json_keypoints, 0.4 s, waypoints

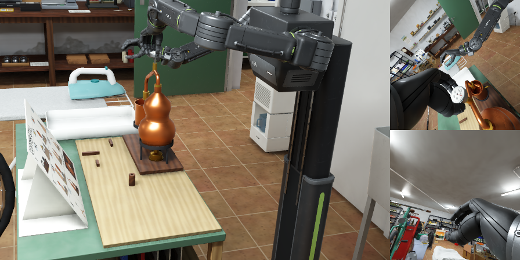R 488 -473 352, 94 8 -34, 34 -42 84, 24, tips 12 21 105, 18 57 106, 3 57 105, -11 58 102, -23 60 91. L 439 -213 414, -1 -2 -100, -9 100 -2, 31, tips 12 -18 104, 18 -63 106, 3 -60 105, -11 -56 102, -24 -58 91. Base. Camera 870 1462 856, -31 -87 -39, -95 31 6
{"right": {"points": [375.5, -482.0, 393.3, 480.5, -463.6, 333.9, 495.5, -482.2, 371.0], "thumb": [12.3, 20.6, 104.7], "index": [17.8, 57.2, 105.7], "middle": [3.4, 57.4, 105.5], "ring": [-11.0, 57.6, 102.3], "little": [-23.4, 59.8, 91.5]}, "left": {"points": [440.7, -210.6, 533.8, 436.7, -187.3, 413.4, 441.1, -238.1, 414.2], "thumb": [12.4, -18.2, 104.1], "index": [17.7, -63.3, 105.6], "middle": [2.7, -60.4, 104.9], "ring": [-10.7, -56.4, 102.2], "little": [-23.6, -57.7, 91.5]}, "base": [0.0, 0.0, 0.000]}

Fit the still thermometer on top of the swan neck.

{"right": {"points": [375.7, -482.8, 393.1, 480.6, -464.3, 333.4, 495.8, -483.1, 370.9], "thumb": [12.4, 20.9, 104.7], "little": [-23.3, 59.8, 91.3]}, "left": {"points": [440.8, -210.5, 532.1, 436.6, -184.9, 411.8, 441.4, -240.1, 412.6], "thumb": [12.1, -16.0, 104.3], "index": [17.7, -64.8, 105.6], "middle": [2.7, -61.9, 104.8], "ring": [-10.7, -59.0, 102.2], "little": [-23.6, -60.2, 91.5]}, "base": [-0.1, 0.3, 0.000]}
